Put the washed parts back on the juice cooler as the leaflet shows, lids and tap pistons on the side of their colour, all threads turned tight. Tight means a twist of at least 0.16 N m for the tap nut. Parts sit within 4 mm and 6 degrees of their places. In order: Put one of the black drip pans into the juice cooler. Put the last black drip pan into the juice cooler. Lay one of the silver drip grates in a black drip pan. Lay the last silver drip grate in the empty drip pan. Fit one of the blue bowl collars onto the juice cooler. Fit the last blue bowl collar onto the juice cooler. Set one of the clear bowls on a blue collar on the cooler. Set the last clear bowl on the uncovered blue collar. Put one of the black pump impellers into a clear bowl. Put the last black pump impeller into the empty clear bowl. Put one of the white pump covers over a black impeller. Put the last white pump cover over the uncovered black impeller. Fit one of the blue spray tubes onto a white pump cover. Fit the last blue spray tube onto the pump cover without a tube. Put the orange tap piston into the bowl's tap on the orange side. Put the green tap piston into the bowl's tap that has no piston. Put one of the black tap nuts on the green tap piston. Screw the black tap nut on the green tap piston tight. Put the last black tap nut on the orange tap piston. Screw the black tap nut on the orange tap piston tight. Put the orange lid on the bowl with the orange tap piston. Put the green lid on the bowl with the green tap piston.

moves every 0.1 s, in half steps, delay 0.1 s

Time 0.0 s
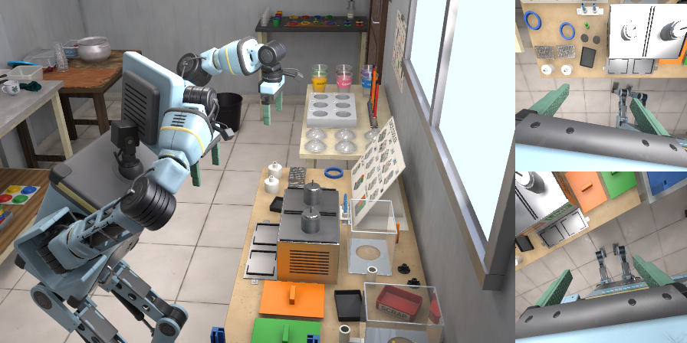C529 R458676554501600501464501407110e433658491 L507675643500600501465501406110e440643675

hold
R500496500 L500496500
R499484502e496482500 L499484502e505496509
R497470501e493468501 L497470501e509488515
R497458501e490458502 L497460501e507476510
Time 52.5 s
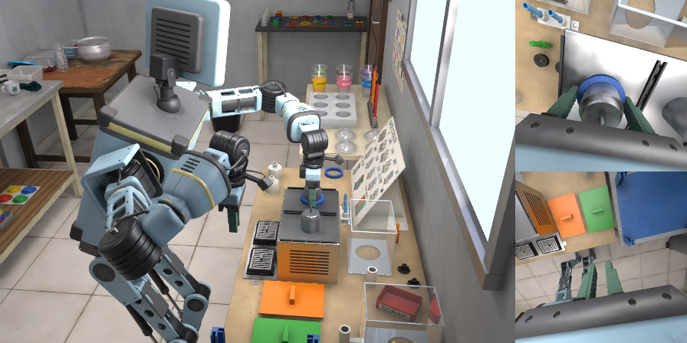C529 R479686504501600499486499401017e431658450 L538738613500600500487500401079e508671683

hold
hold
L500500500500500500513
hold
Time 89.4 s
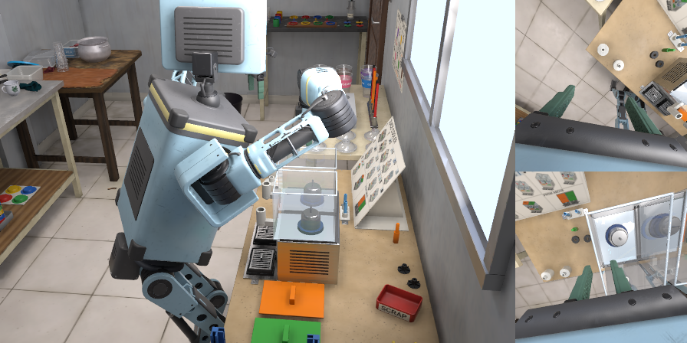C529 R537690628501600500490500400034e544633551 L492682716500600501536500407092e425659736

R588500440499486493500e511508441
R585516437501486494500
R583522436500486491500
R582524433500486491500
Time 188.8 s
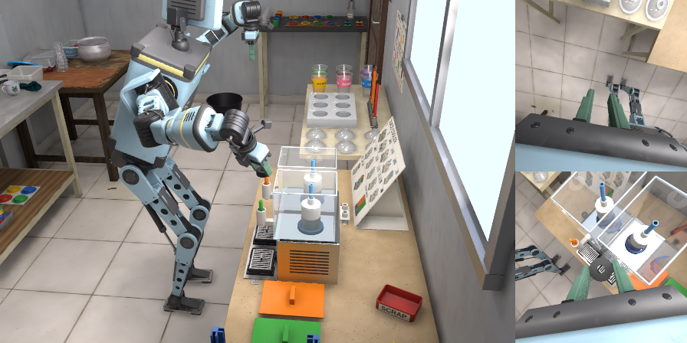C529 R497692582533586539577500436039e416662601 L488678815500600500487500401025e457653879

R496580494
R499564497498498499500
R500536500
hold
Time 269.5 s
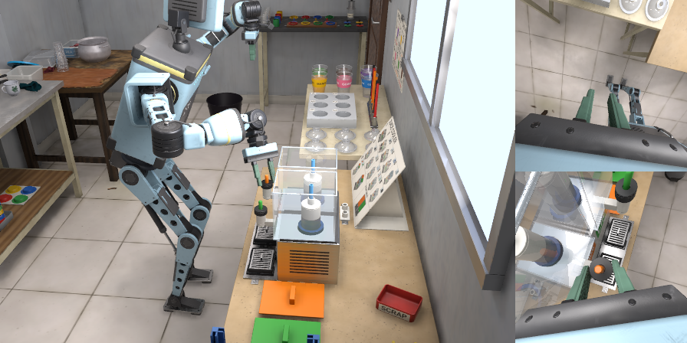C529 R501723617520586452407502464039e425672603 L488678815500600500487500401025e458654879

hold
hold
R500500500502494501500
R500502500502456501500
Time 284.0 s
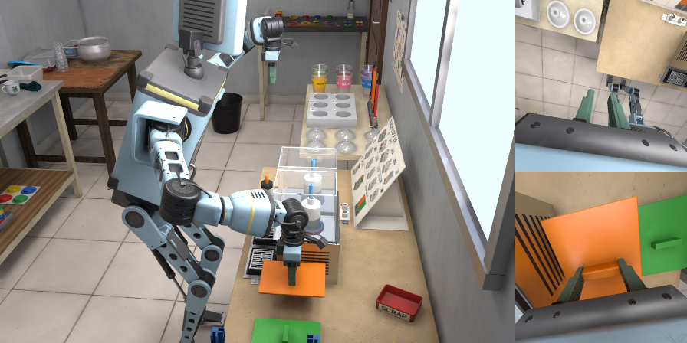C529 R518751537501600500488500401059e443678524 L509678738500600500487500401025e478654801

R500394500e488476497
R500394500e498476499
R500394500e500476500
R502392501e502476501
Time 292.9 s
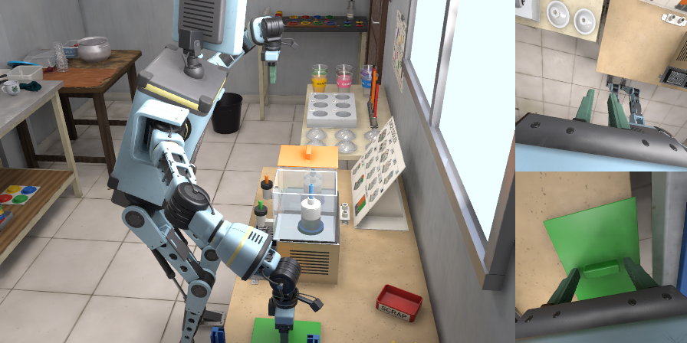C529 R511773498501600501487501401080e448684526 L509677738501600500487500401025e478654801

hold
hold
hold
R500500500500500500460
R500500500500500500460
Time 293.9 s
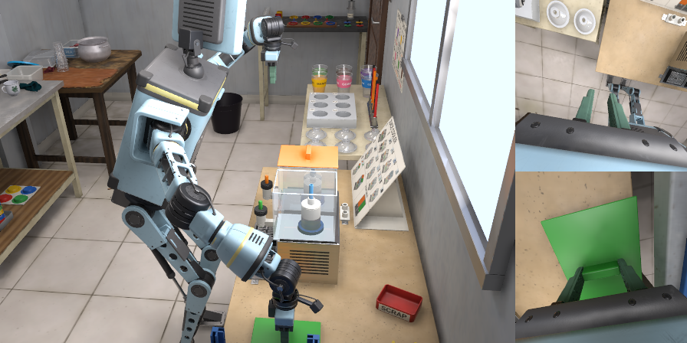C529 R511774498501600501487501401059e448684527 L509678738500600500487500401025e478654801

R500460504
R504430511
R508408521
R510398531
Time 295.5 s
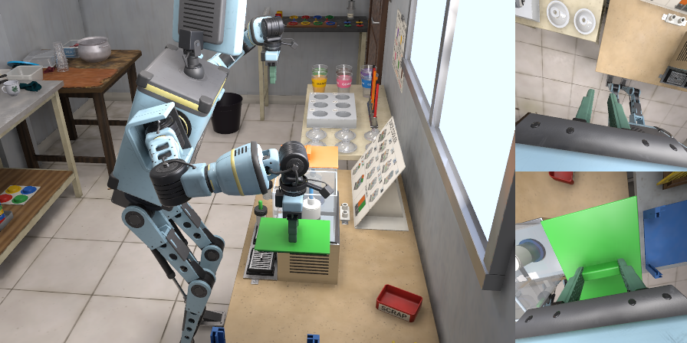C529 R517698520502600500487500401059e442663524 L509677738500600500487500401025e478654801

R525444577e533472515
R528452589
R529456594
R530462596
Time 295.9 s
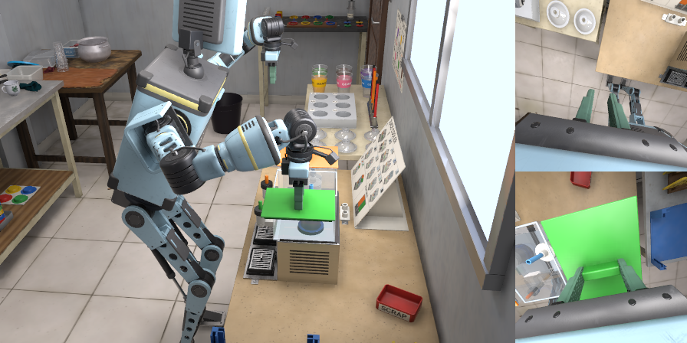C529 R522685536502600500487500401059e449657527 L509678738500600500487500401025e478654801

R531472599
R531492597e547480527
R530516594e543488526
R523536576e531498518
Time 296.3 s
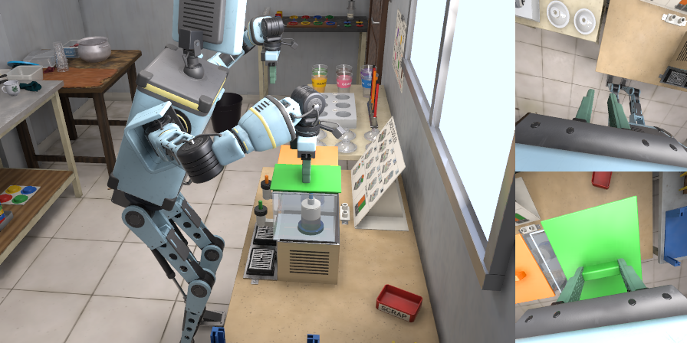C529 R528679557501600500487500401059e460652533 L509677738500600500487500401025e478654801

R514550548e518510508
R506540520e509518500
R502518505e503510499
R500500500
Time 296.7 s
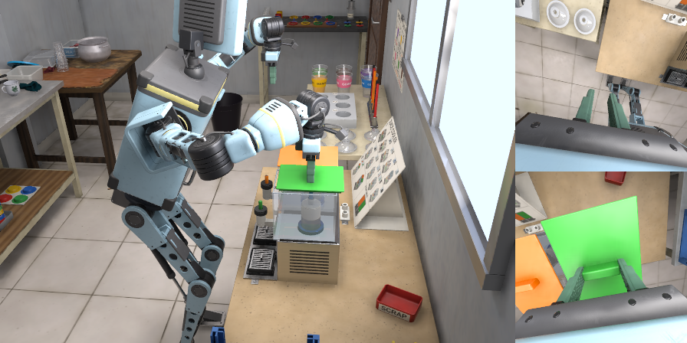C529 R532688569501600500487500401059e465654536 L509678738500600500487500401025e478654801

hold
hold
R492502514
R484508526
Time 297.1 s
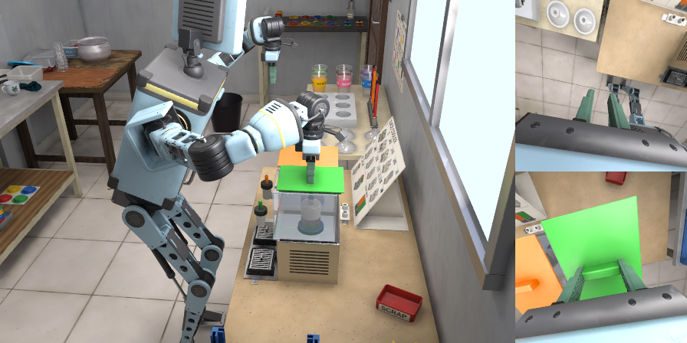C529 R532688569502600500487501401059e465654535 L509678738500600500487500401025e478654801

R484512526
R489516519
R493518510
R498520504
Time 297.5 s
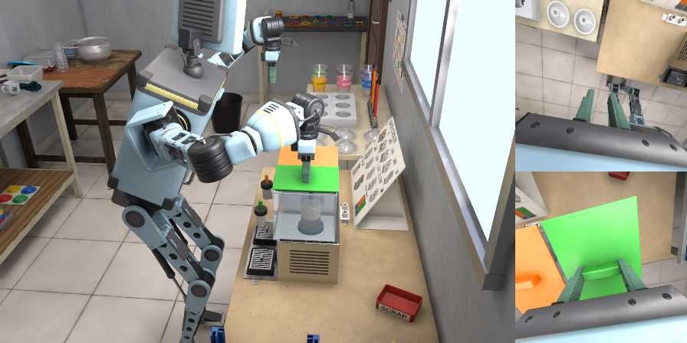C529 R529691574502600500487500401059e464655535 L509678738500600500487500401025e478654801

R500512500
hold
hold
hold
hold
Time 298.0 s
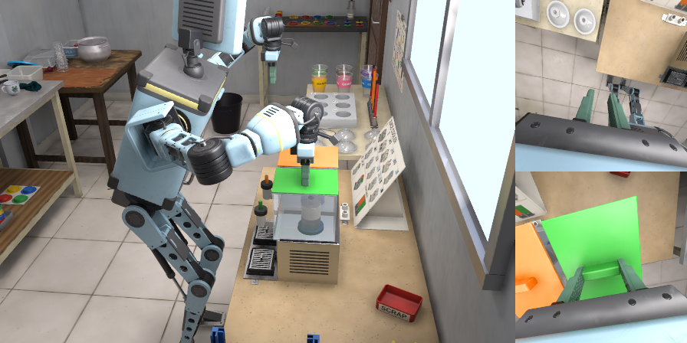C529 R529694575502600500487501401059e464656535 L509678738500600500487500401025e478654801

R500502500
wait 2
R500504500500502500515
hold
R500502500500500500500
hold
R500484500
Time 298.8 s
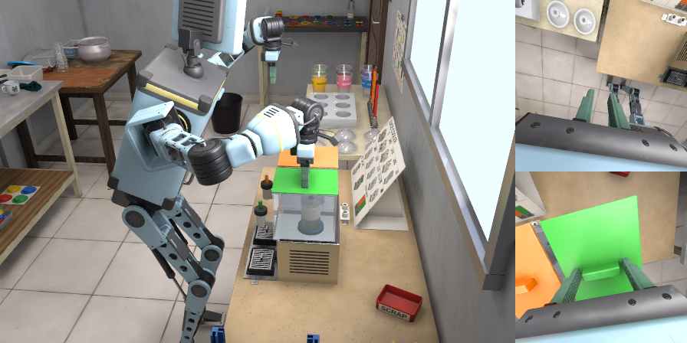C529 R529694575501600500487501401074e464656535 L509678738500600500487500401025e478654801

R500460500
R489444491500500500516
R469440475
R446448459
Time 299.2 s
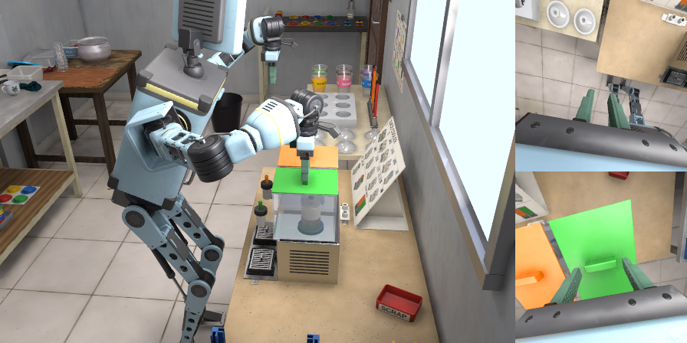C529 R528687574502600500487501401079e464654535 L509678738500600500487500401025e478654801

R429460447e437498470
R428470446e432502470
R439478455
R463486470
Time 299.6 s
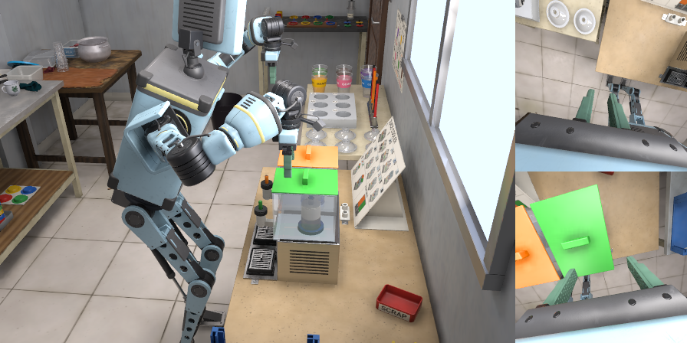C529 R514677563502600500487500401090e451653529 L509678738500600500487500401025e478654801

R486496487
hold
hold
hold
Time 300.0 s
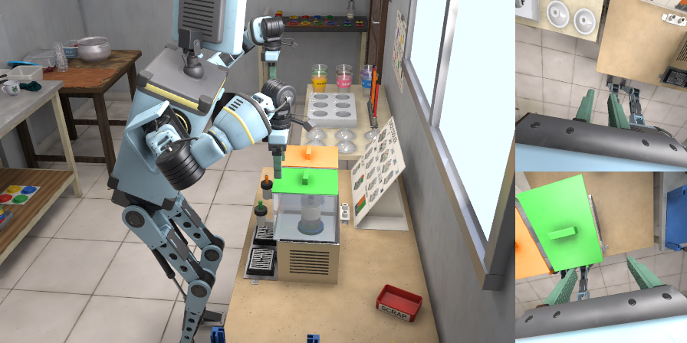C529 R509676559502600500487500401090e447654527 L509678738500600500487500401025e478654801

hold
R500500500
hold
hold
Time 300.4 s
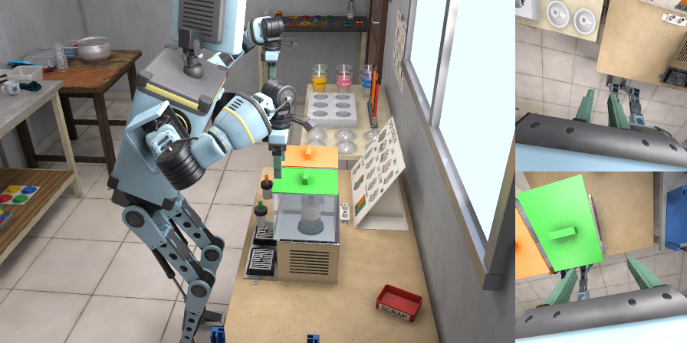C529 R509676559502600500487500401090e447654527 L509678738500600500487500401025e478654801

hold
hold
hold
hold
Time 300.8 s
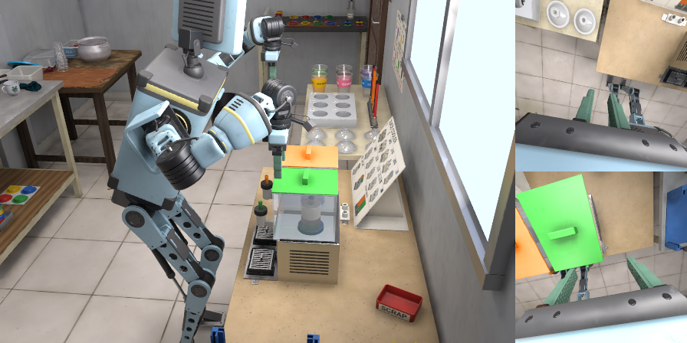C529 R509676559501600500487500401090e447654527 L509678738500600500487500401025e478654801

done
